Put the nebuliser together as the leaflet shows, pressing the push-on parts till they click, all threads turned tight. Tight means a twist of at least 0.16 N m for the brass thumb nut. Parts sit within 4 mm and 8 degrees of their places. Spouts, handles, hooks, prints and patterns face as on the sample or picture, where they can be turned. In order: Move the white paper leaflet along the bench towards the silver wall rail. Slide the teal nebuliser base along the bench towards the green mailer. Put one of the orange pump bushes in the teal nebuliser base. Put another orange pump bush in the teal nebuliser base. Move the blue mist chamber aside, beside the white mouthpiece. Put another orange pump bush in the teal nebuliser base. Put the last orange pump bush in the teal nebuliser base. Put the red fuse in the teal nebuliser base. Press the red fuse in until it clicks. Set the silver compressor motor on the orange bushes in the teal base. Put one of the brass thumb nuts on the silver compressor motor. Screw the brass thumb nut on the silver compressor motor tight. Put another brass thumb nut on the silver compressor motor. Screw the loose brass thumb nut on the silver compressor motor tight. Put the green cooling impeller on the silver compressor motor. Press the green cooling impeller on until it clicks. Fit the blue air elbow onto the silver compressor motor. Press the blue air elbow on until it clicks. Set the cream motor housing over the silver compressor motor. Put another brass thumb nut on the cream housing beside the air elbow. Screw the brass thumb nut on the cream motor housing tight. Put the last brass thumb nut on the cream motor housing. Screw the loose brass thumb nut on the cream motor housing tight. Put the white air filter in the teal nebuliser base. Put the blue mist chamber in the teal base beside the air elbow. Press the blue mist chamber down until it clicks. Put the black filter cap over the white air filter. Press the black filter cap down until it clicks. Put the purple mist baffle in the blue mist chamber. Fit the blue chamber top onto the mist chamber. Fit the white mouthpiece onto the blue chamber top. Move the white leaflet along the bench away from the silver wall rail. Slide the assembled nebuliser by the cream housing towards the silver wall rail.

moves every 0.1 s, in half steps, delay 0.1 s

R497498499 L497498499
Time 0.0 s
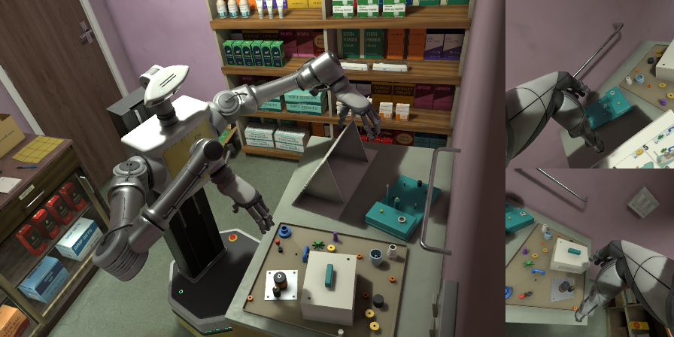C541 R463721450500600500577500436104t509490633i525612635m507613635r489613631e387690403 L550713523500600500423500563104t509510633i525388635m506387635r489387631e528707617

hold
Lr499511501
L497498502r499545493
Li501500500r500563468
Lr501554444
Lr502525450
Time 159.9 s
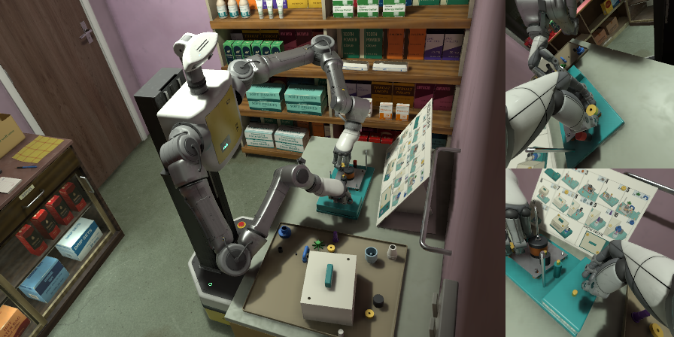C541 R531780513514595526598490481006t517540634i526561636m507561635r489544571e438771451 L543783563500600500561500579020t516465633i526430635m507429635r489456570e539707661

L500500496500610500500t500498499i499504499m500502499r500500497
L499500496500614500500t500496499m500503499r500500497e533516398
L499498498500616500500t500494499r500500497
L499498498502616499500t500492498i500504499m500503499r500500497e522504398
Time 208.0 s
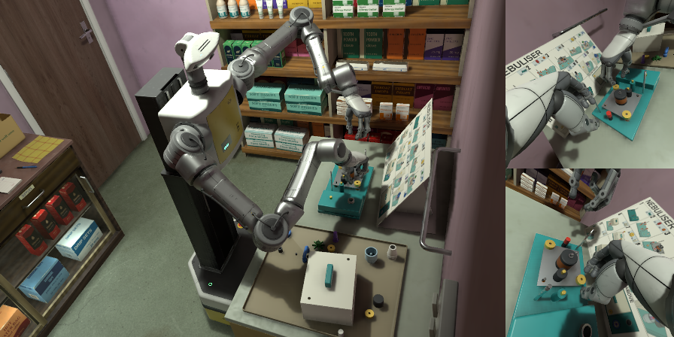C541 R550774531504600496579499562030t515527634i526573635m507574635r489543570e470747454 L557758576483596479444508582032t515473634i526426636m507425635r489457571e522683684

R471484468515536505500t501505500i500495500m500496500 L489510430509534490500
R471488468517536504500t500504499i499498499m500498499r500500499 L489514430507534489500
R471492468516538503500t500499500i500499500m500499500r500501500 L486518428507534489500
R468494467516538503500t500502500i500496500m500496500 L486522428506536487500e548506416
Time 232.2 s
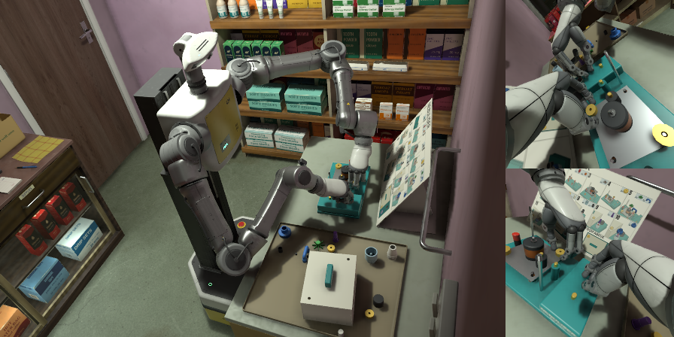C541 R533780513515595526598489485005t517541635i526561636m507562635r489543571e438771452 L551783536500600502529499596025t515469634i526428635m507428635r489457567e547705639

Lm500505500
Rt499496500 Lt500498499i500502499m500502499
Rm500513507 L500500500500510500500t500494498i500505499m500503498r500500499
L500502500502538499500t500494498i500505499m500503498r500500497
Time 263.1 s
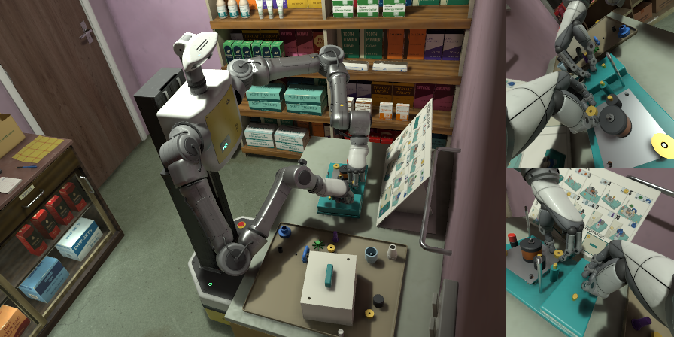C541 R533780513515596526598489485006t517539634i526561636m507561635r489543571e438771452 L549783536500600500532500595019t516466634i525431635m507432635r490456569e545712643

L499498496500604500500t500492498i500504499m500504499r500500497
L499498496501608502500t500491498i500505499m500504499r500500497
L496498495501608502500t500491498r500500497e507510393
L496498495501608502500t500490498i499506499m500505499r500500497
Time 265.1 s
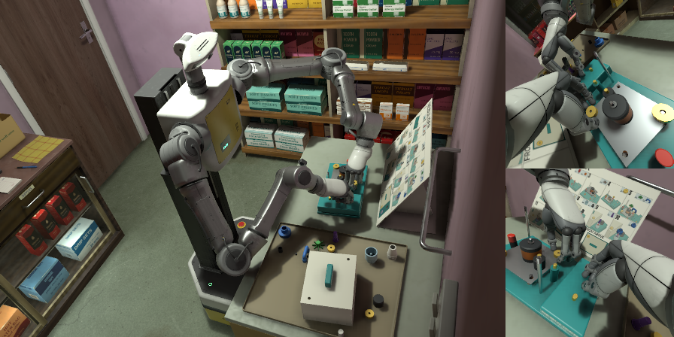C541 R533780513515595526598489485006t517539634i526561636m507561635r489543571e438771452 L550783536500600501548499588027t515471634i525428635m506428635r490456568e547711636

Rt500499501 L496498500496434500500t500497501i500504501m501503501e483536545
Lt501493501i500507501m501507501
Rt500500501 Lt500498500i500502500m500501500
Rt500499500 L500502500500500500500t501486496i499506498m499507497r500500499
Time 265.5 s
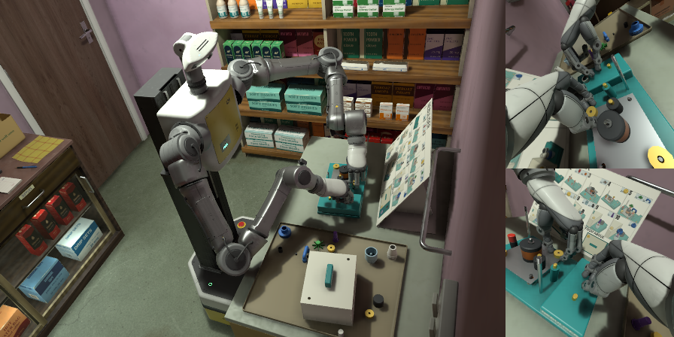C541 R533780513515595526598489485005t517540635i526561636m507562635r489543571e438771452 L549783536500600500512500599020t516468635i526432636m507431636r490456571e544715646

Lt503473489i498512495m499513493r500500497
L500502500500502500500t505460481i497519492m499520490
L502500499500522500500t504462482m499520491r500500497
L502500499500548500500t504463482i498518493m499520491r500500497
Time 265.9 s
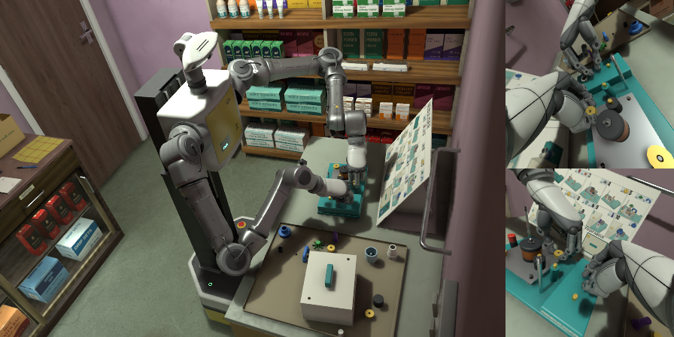C541 R533780513515595526598489485006t517540634i526561636m507562635r489543571e438771452 L549783536500600500513500599014t516463633i525434634m506432634r490456568e544715646

L503500497500564500500t504464482r500500497
Rm500513507 L501500497500570500500t504464482r500500497
L500498496500572500500t504464482r500499497
L500498494500574500500t503465482i496515494m500521490r500499497
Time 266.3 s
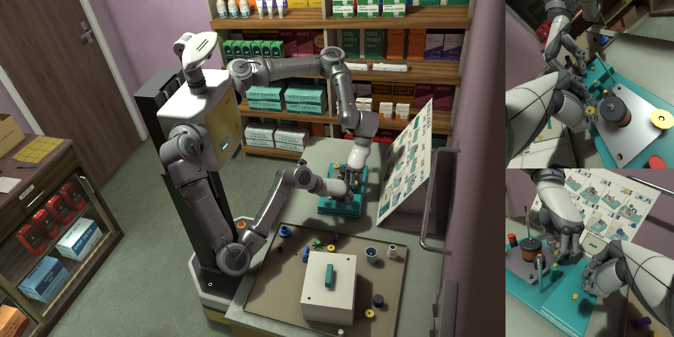C541 R533780513515596526598488485006t517540634i526561636m507562635r489543571e438771452 L549783537500600500548500587012t516463633i526436634m505432635r490456565e546711639

L500498494500574500500t503464482r500499497
L499498492500572500500t503464482
L499498492500572500500t503465482r499499498
L498498490500574500500t503465482e504502418
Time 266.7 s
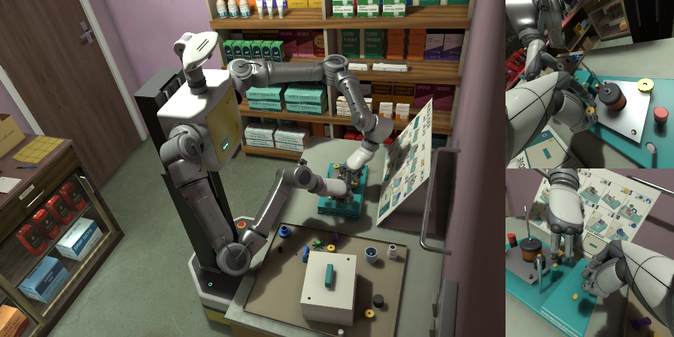C541 R533780513515596525598489485006t517540634i526561636m507561635r489543571e438771452 L550783537500600499587500549012t517463633i525436634m503433634r490455561e548715628

Rm501514507 L497498491502574499500t502465482r500498499e501500416
Rt500500501 L494498489502572499500t502469486i498514495r500499500e499496417
L494498489500554500500t500485495i499506498m502509497
Lt500499500i500501500m500499500r500501500
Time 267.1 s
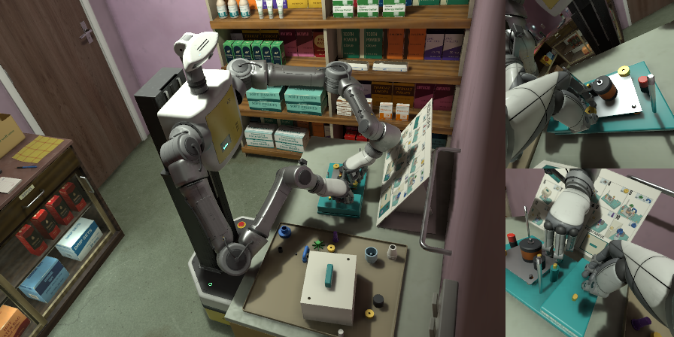C541 R533780513515596526598489485005t517540635i526561636m507561635r489543571e438771452 L550783536500600499600500503012t516464633i525436634m503435634r489453560e548715614

Lt500499499i499500499r500501500
Rt500499500 L495500498502500499500m499496500
Lt500498499i499499500
Lt500498499i500498500m500497500
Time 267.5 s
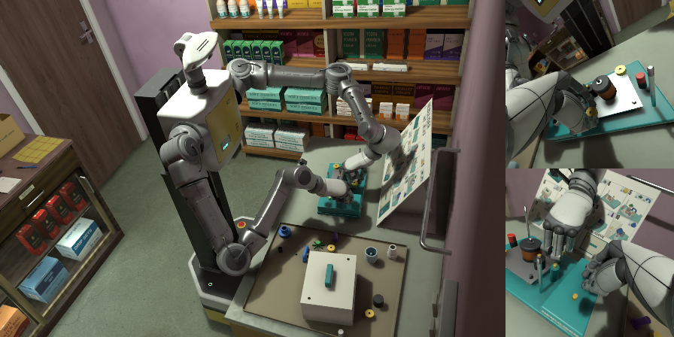C541 R533780513515596526598489485005t517541635i526561636m507562635r489543571e438771452 L550783536500600500600500497018t516468634i525435634m502432634r489454560e548715610

Lt500502499i500494500m500495500r500501502
Rm500513507 Lt499503500i501492501m502495501r500501506
Rt500498500 Lt499504500i501494501m503497501r500502507
L501500497500468500500t499503501m502498501r500501506
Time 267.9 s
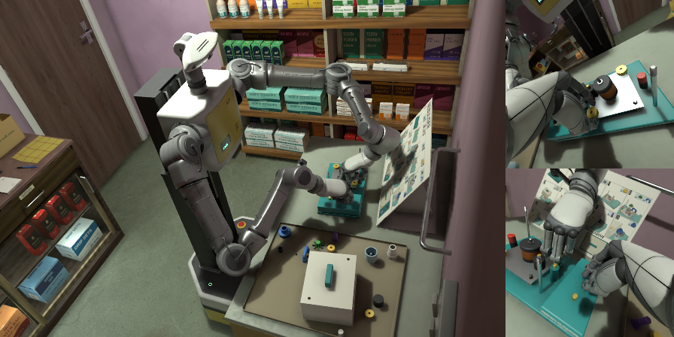C541 R533780513515595526598489485005t517540635i526561636m507562635r489543571e438771452 L549783536500600500600500498026t515471633i525429634m503428634r489455564e548715610

L502502499500422500500t500501501m503498501r500501505
L501500502500390500500m503498501e500500604
L501500504498382501500m502500500r500500503
L501498502498414501500t501496500i500503501m500504500e495486583
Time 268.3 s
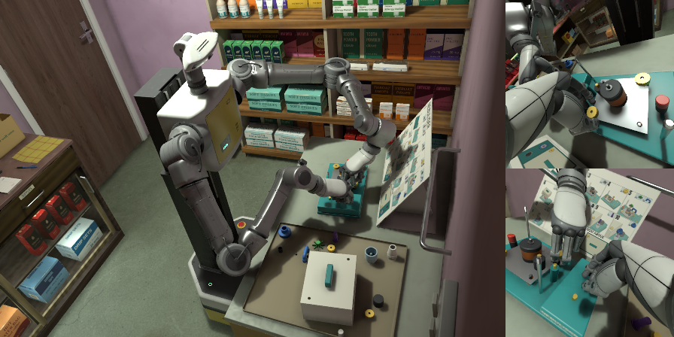C541 R533780513515595526598489485006t517540634i526561636m507561635r489543571e438771452 L549783535501600501587499550030t515472634i526427635m507426636r489457570e548715622

L498500501497460503500t501495500i500506501m499506500
L499500498498492501500t501495500i500507500
Lt501496500i500506499m500506499
L500500500500502500500t500499500m500503500
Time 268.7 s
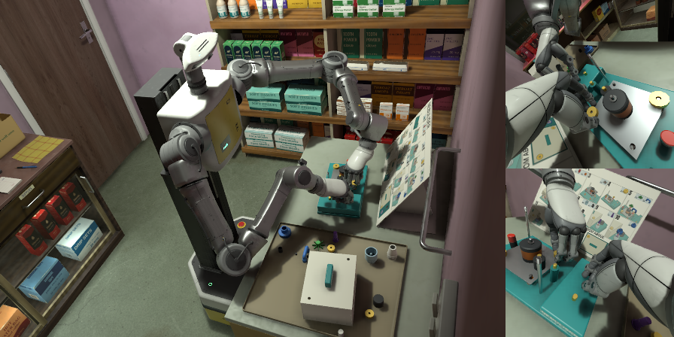C541 R533780513515595526598489485006t517540634i526561636m507561635r489543571e438771452 L549783536500600500570500572020t515468634i526433636m506431636r489456572e547713633

L500500500500502500500t501486496i499507498m500506497r500500498
L500500500500524500500t503470489i497514495m499513494r500500497
L499500498500554500500t504464484i497517493m499517491r500500497
L499500496500574500500t504465484i497518493r500500497
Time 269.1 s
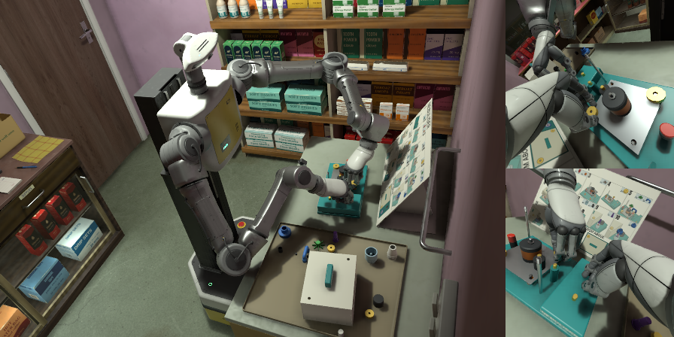C541 R533780513515595526598489485006t517540634i526561636m507561635r489543571e438771452 L550783536500600500577500564015t516465634i525435635m506433635r489456569e547714631

L499500496500578500500t504462481i497520492m500519491r500500497e504500419
L498500494500580500500t504462481r500500497
Rm501514507 L498498490500580500500t503466484i496516493m500517491r500500497
L496498489500560500500t501485495i498505498m501509496r500499500
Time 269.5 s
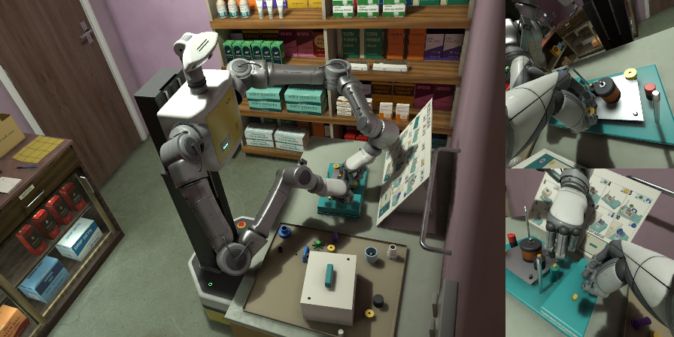C541 R533780513515596525598489485006t517539634i526561636m507561635r489543571e438771452 L550783537500600499599500516012t516464633i526439634m505433635r489456566e548715618

Rm501515507 Lt500501500i500498500m501501499r500500502
L495500493502508499500i501499500m501499500
Rt500500501 Lt500500499i500499500m500498500
Lt500499499i500499500m500498500
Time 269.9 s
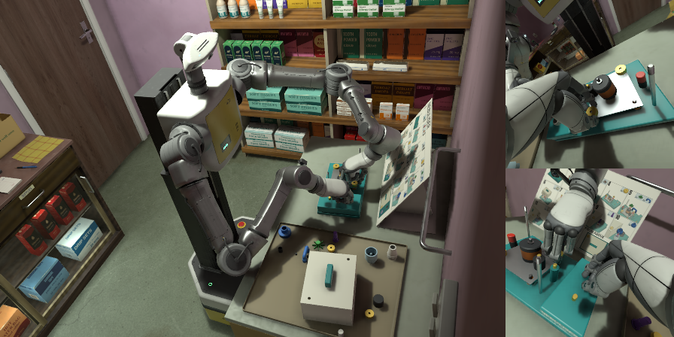C541 R533780513515596526598489485005t517540634i526561636m507561635r489543571e438771452 L550783536500600500600500497017t516467634i527435635m505433635r489456567e548715610

Rt500499500 Lt500500499i500498500m500497500
L499500496500498500500t499503500i500493500m500494500r500500501
Rm500514507 Lt499504500i499492500m501496500r500500502
Lt499504501m501497501r500500503
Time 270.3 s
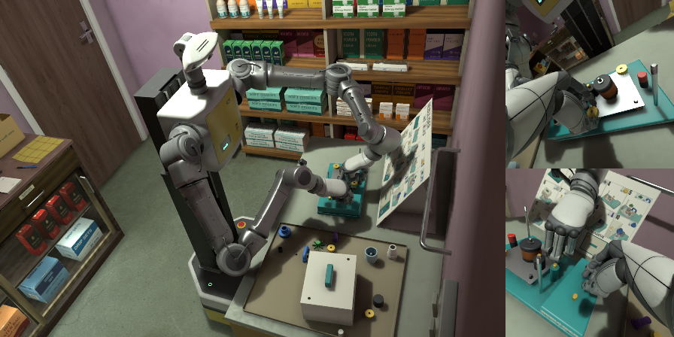C541 R533780513515595526598489485005t517540634i526561636m507561635r489543571e438771452 L549783535500600500600500498024t515470633i527430635m505428635r489456568e548715610

Lt500502501r500500503
L500500500500476500500i500498501m501499501
L500500500500444500500e502500552
L501500502500420500500i500500501
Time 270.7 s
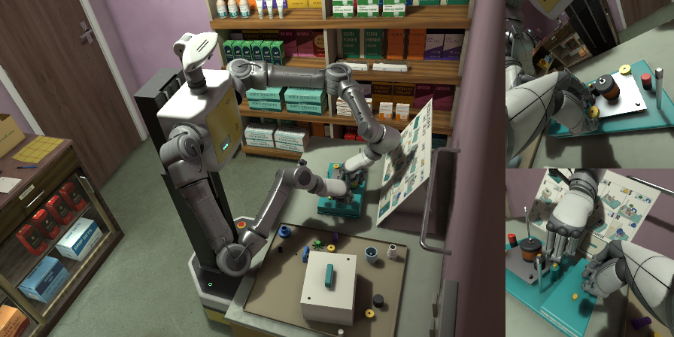C541 R533780513515595526598489485005t517540634i526561636m507561635r489543571e438771452 L549783535500600500600500509030t515473634i526426635m506427635r489456571e548715611

Rt500499501 L501500504500414500500t500498500i500501500m500501500
L501500502499436503500t501495500i500505500m500505500e499494560
Lt501494500i500507500m500506500
L499500498498494501500t501495500m500506500
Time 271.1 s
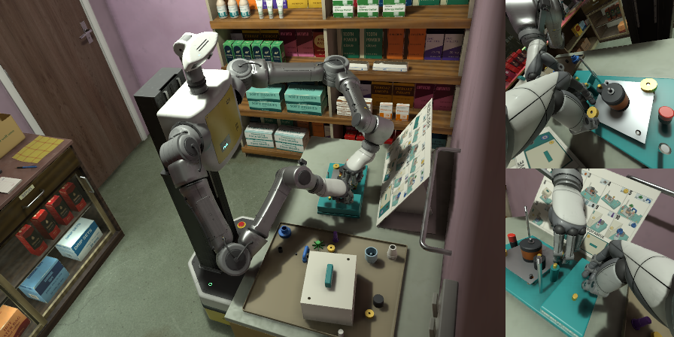C541 R533780513515596526598489485005t517541634i526561636m507562635r489543571e438771452 L549783535500600500584500554025t515470634i526428636m507429636r489456571e548714626

Rm500514507 Lt500500499i500507500m500506500
Rt500498500 L500500500500502500500t501492498i499504499m500503499
L500502500500504500500t502477492i498509496m500508495r500500498
Rt500497500 L500500500500518500500t504465487i498513494m499513493r500500497
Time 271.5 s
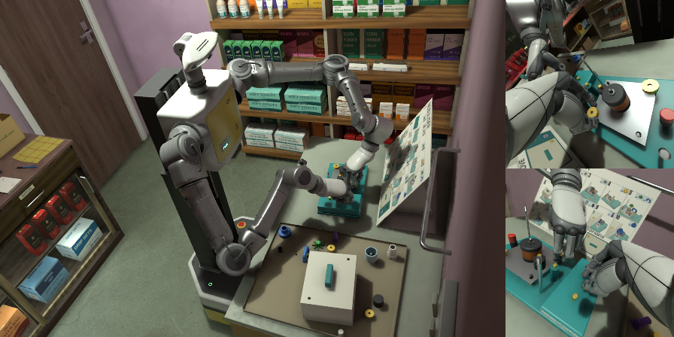C541 R533780513515595526598489485005t517541634i526561636m507562635r489543571e438771452 L549783535500600500584500554019t515470634i526435636m507434636r489456571e548714627

L499500498500538500500t503469488r500500497
L499500496500554500500t504466486i498515494m499515493r500500497
L499498496500560500500t504463483i497517493m500517491r500500497
L499500496500560500500t504461481i497519492m500518491r500500497
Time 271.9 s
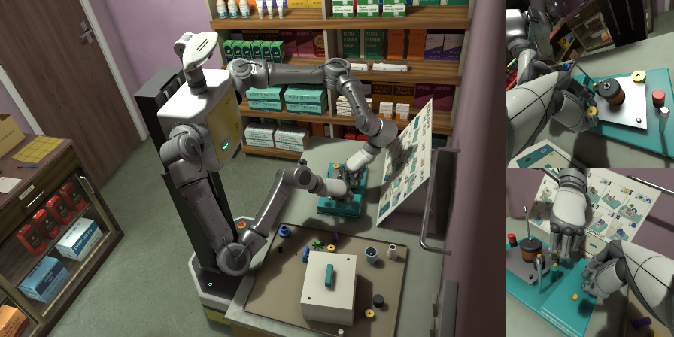C541 R533780513515596526598489485006t517540634i526561636m507561635r489543571e438771452 L550783536500600499595500530015t516466634i526435635m505435634r489456567e548715621

L497500497502560499500t504464484i497518493m500515492e498496437
Rt500499501 L497498499502544499500t501484495i498509497m500505497r500499500
Lt500501500i499501500m500497501r500500502
L498498501500504500500t500501500i500501500m500496501
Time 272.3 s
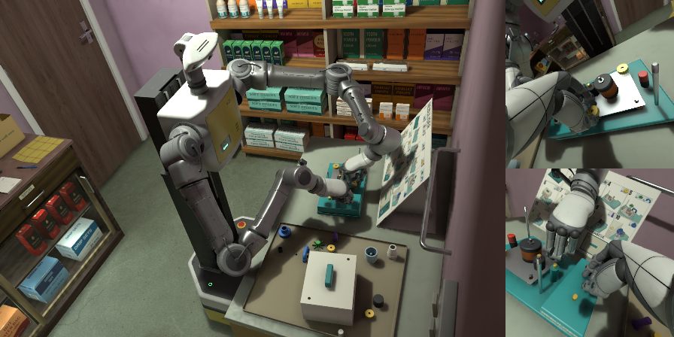C541 R533780513515595526598489485005t517540634i526561636m507561635r489543571e438771452 L550783535500600500600500497014t516466634i526433635m505438633r489456565e548715610

Lt500501500i500501500
L500500500500498500500t500500499i500500499m500497500
Lt500501499i500498499m500497500
Lt499504500i500495500m500494501
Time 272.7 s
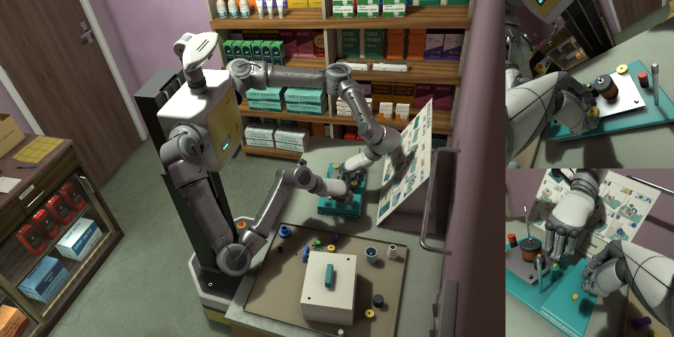C541 R533780513515595526598489485005t517540634i526561636m507561635r489543571e438771452 L549783535500600500600500497020t515469634i526432635m505434634r489456567e548715610

Li499495500m501494501r500500502
Rt499497501 Lt500502501i499497501m501496501r500500503
R498524501t499493501i500504500m500519507 L500488500t500501500i500497500m501496500r500500504
R498508501t498488501i500507500m499523506 L501470502
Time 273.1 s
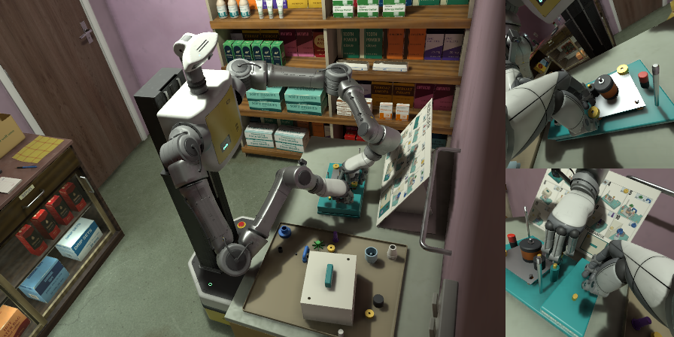C541 R533780513515595526598489485005t517541634i526561636m507562635r489543571e438771452 L549783535500600500600500498029t515473634i525427635m506428635r489456568e548715610

R497494499t497484500i500510500m499528505 L501452504500496500500
R497482497501496504500t498485500m499528504 L502442510502488499500
R492478490499490503500t499496499m500522502 L498444518503480501500e506466528
R487478481496482501500t500503500m501509500 L498452524505474502500
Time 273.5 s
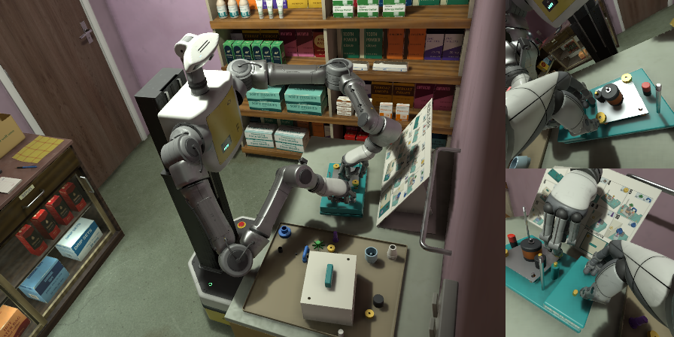C541 R532778512512596526599492487037t514525635i526571636m506585640r489543571e439770451 L550773536500600501600500503032t515473634i526425635m507425635r489456571e549710613

R479484472494474502500t501505500m501496499 L497462527505468502500
R476490464493466503500m501485497 L498470529505464502500
R474492458492462501500m500484497 L500476530504460505500
R471494455492462501500m500489497 L501480532504460505500
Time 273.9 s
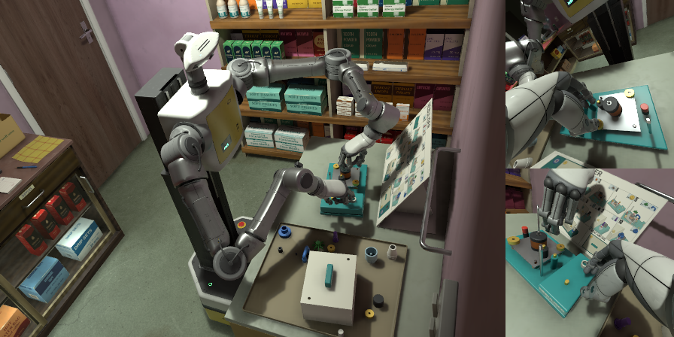C541 R528775506505597523599493507031t515529635i526572636m507580638r489543571e436762442 L550766542498600504597501526032t515473634i526425635m507425635r489456571e549705622

R471496455492462501500m500495498 L500484534504460505500e495484555
R471498455491462499500m500498499 L499486532504460505500
R471500457491460499500 L501488532504460505500
R471502457491462499500 L501490532504462505500
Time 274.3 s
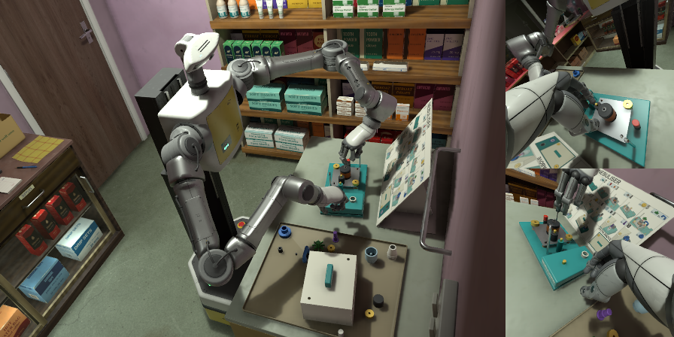C541 R523775498501598519595494531027t515529635i526572636m507573635r489543571e429751431 L550763547494600506587502549032t515473634i526425635m507425635r489456571e548701635

R471502457491462499500 L500492534502462506500
R469504456490462497500 L500492534502462506500
R469506456490460497500 L500494534502462506500
R469510458490460497500 L501496532502462506500e484486549
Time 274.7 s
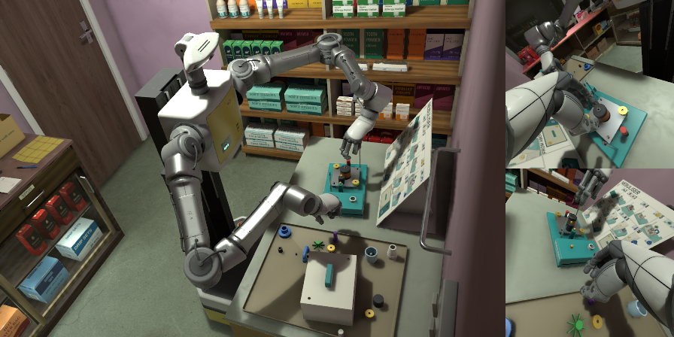C541 R517776488498599512583495556027t515529635i526572636m507572635r489543571e423739423 L550761554489599505570504571032t515473634i526425635m507425635r489456571e545699647

R469510458492462496500 L501498532502462506500
R469512458492462496500 L501496532502462506500
R473516461494466496500 L500498534500460506500
R476520469494470496500 L498498535500460506500
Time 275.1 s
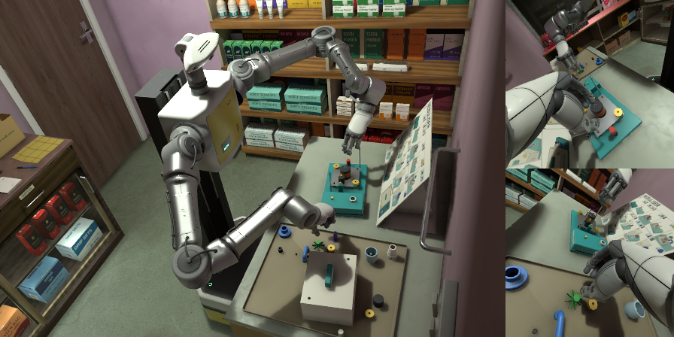C541 R511778479499600505565497576027t515529635i526572636m507572635r489543571e418731419 L550761560484599504548505588032t515473634i526425635m507425635r489456571e541696658

R483524478495480498500 L498500535500462504500
R489526487497488499500 L500500534500462504500
R493520494498494501500 L502502533500460506500e469480548
L500502534498460507500e469478543
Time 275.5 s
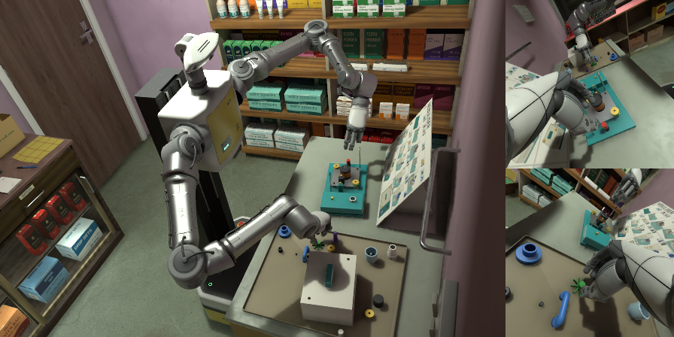C541 R508783474500600503551498586027t515529635i526572636m507572635r489543571e416730418 L550761567479598498518506598032t515473634i526425635m507425635r489456571e535693669

L500502534498462505500
L498502535498462505500
R498500501 L500502534498460505500
L500504534498460505500
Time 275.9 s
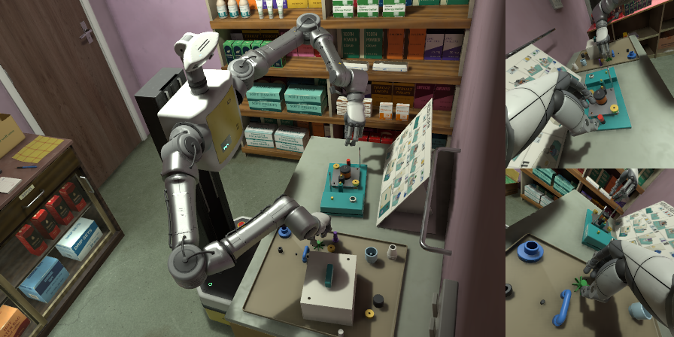C541 R508784474500600502551498586027t515529635i526572636m507572635r489543571e416730418 L550761574477597490490508599032t515473634i526425635m507425635r489456571e528688678

L500506534498460505500
L498506535497460503500
L498506535497462503500
L498506535497462503500
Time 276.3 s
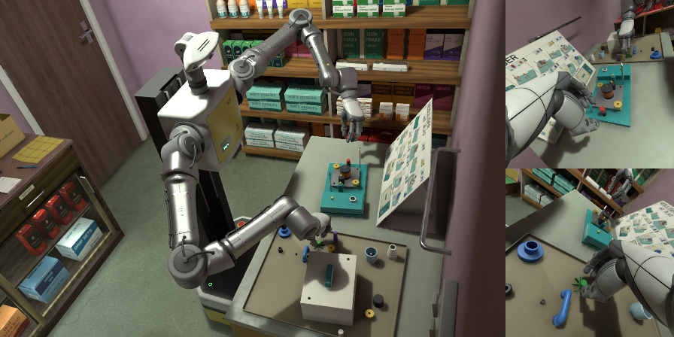C541 R508784474500600502551498586027t515529635i526572636m507572635r489543571e416730419 L551762580477596483465508593032t515473634i526425635m507425635r489456571e520685687

L498508535495460504500
L495510534495460504500
L495510534495460504500
L497510533494460502500
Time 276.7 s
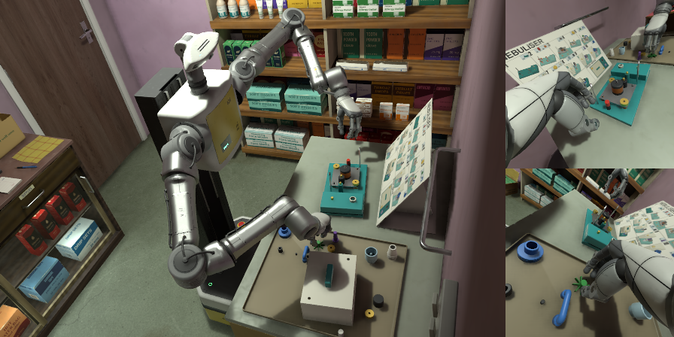C541 R508784474500600502551498586027t515529635i526572636m507572635r489543571e416730419 L551764587481595474438509578032t515473634i526425635m507425635r489456571e511686694

L497512531494464502500
L497514527494468502500
L499514520496474501500
L499514515496480501500
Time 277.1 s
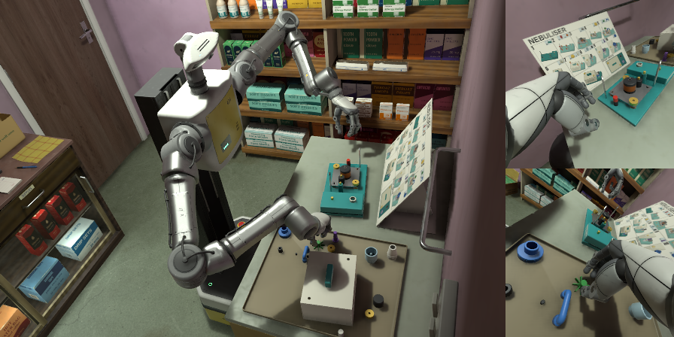C541 R508784474500600502551498586027t515529635i526572636m507572635r489543571e416730419 L551767593487593466421511560032t515473634i526425635m507425635r489456571e504690700

L497510510498488501500
hold
hold
hold
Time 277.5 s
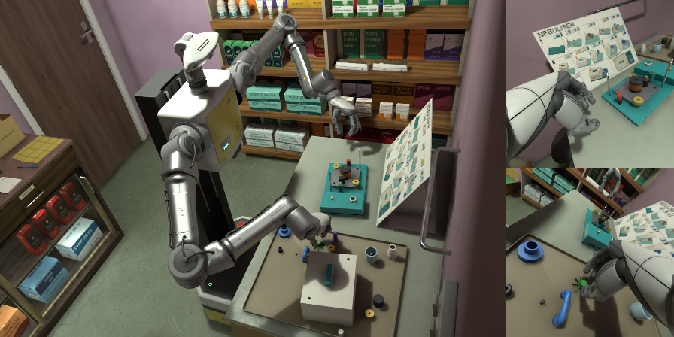C541 R508784474500600502551498586027t515529635i526572636m507572635r489543571e416730419 L550769594489593464417511554032t515473634i526425635m507425635r489456571e502693702

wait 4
R500508500
R501518502t500503500i500498500m500498500
R501522502501500497500t501506500i500494500m500495500
R498516501t501506500m500492500
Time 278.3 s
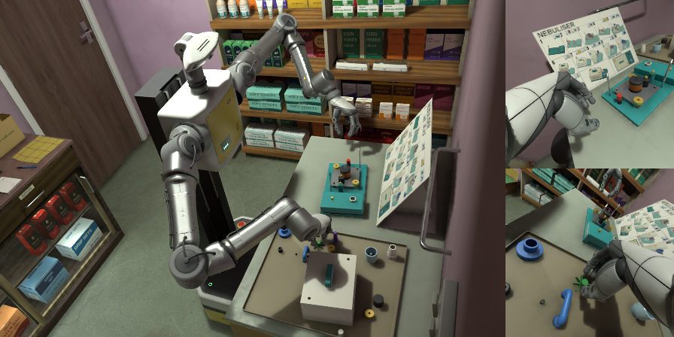C541 R508787474500600502551498586024t515531635i526571636m507571635r489543571e416731419 L551768594489593465417511554032t515473634i526425635m507425635r489456571e502693701

R497508499t501506500i500494500m500495500
Rt501505500i500494500m500495500 L496498501
R498500501t500503499i499498499m500499499
Rt501508498i499496499m500496499r500501498
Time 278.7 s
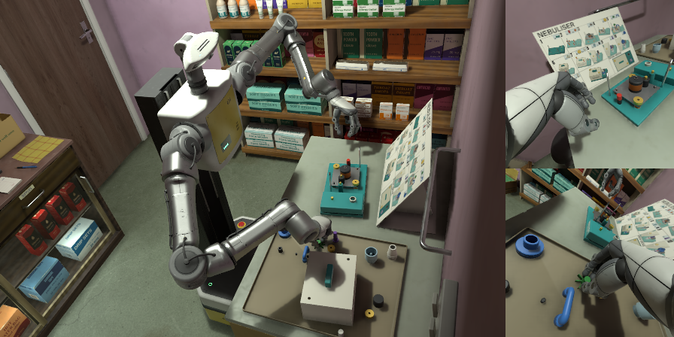C541 R508788474501600502551498586012t516537635i526564636m507565635r489543571e415733419 L550768594489593465417511554032t515473634i526425635m507425635r489456571e502693702

Rt501511496i499495498m500495498r500500497
Rt501508498i499495499m500496499r500500497
R498496501t500508497i499495498m500496498r500500497
R499482503t500508497r500500497
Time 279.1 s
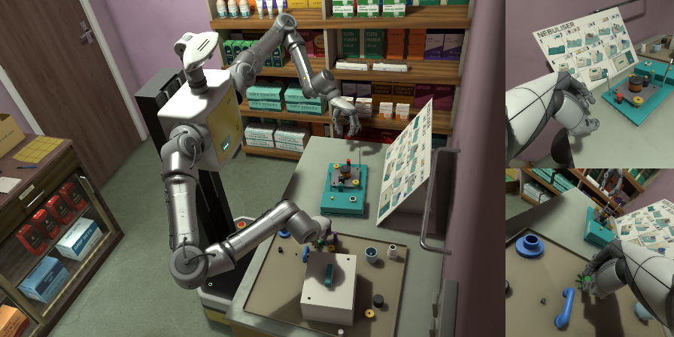C541 R508788474501600502551498586008t517539634i526563635m507563635r489543568e415733419 L550768594489593465417511554032t515473634i526425635m507425635r489456571e502693702

R503464507t500508497r500500497
R510448522t500508498r500500497
R517440541500498500500t500508498i499496499r500501497
R527438562t500508498r500501497
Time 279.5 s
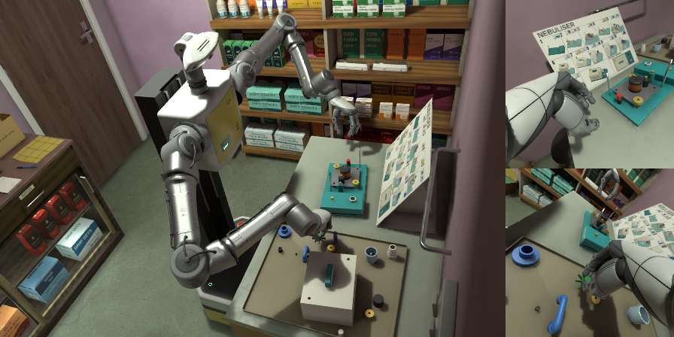C541 R509781477501600502551498586008t517539634i526563635m507562634r489544564e417731419 L550768594489593465417511554032t515473634i526425635m507425635r489456571e502693702

R535438577t500509498r500501497
R538442586500498500500t500508498r500501498
R540448590t500508498
R542454591500498500500t500508497r500502499
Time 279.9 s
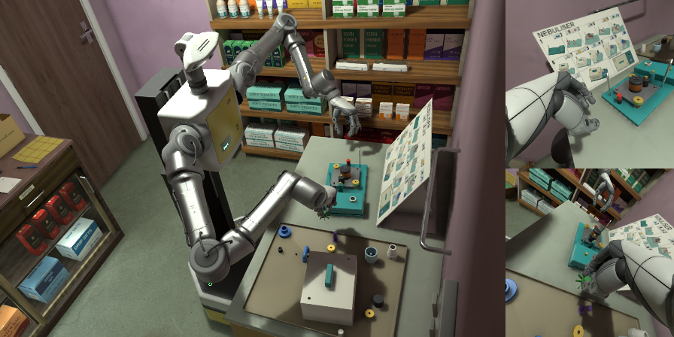C541 R517769492501600502549498587008t517539634i526563635m507562635r489545561e431730421 L550768594489593465417511554032t515473634i526425635m507425635r489456571e502693702

R543458593502498499500t500508497
R542462595502496499500t500508497
R542464595t500508498
R543470597t500509497
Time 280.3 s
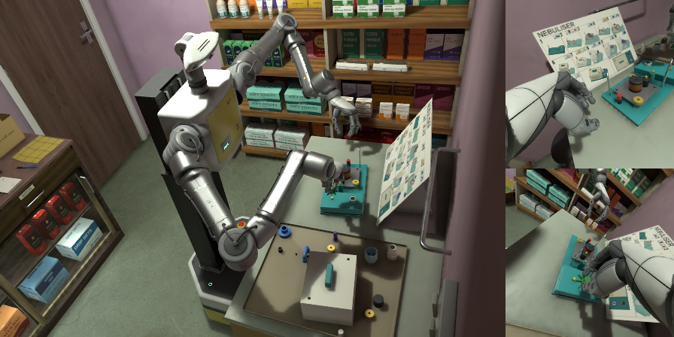C541 R526761512500600502548498588008t517539634i526563635m507562635r489547560e450731429 L550768594489593465417511554032t515473634i526425635m507425635r489456571e502693702

R544474597499498498500t500509497
R545482598t500510496i499495498m500495498
R543490597502498499500t500511496i499494498
R540502590502498499500t500512496m499494498
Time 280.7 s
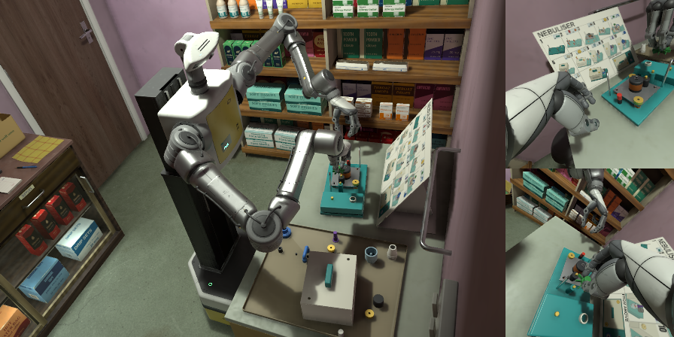C541 R535757529500600501547499588008t517539634i526563635m507563635r489547560e469730442 L551769594489593465417511554032t515473634i526425635m507425635r489456571e502693702

R536512579501498497500t500512496
R527524560501498497500t500512496
R517534541t499512496i499494498
R508540522t499512496
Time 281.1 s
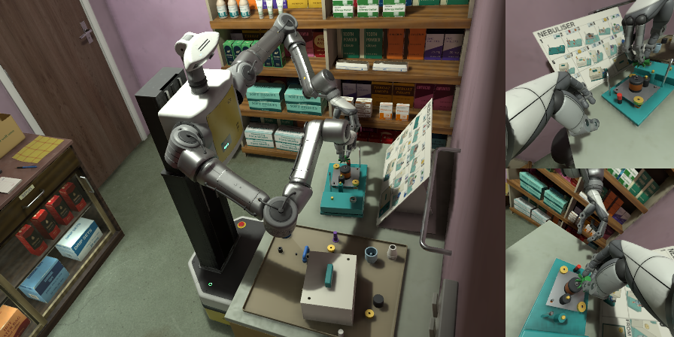C541 R543760547500600502545499589007t517539633i526563635m506562635r489547560e481732455 L551769594489593465417511554032t515473634i526425635m507425635r489456571e502693702

R501536508t499512496
R498522501t499507498i499496499m500497498
Rt499507498
R497500499t498507498 L497498499
